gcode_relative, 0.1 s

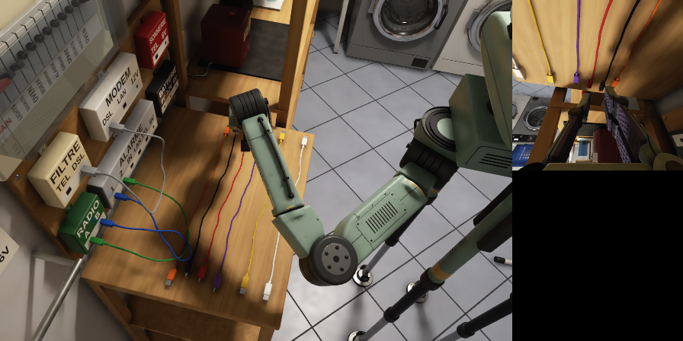R 696 -93 104, 15 -55 -82, 97 25 1, 23. Base. Camera 540 638 873, 9 -60 -79, -97 -22 6

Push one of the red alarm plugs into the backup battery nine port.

G91 G1 X-0.8 Y-12.6 Z-10.7 A0.0 B0.0 C-3.5 S23.0
